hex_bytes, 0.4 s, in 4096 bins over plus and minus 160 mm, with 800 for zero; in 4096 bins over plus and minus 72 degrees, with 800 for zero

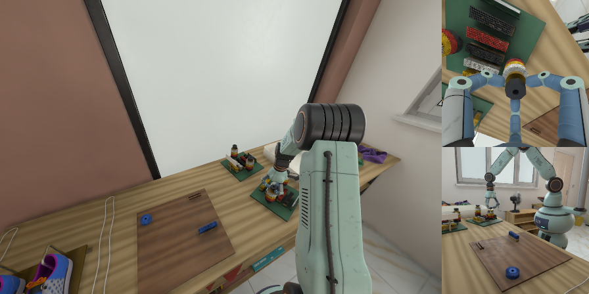R 282 643 515, 0 100 -1, -78 -1 -63, 39, tips 0 -28 133, 24 14 132, -24 13 132. Base. Camera 780, 0 58 81, 100 0 0

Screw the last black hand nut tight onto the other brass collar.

8008008008077FC5C8CE280084F8007B57DC8018497E0801800800800
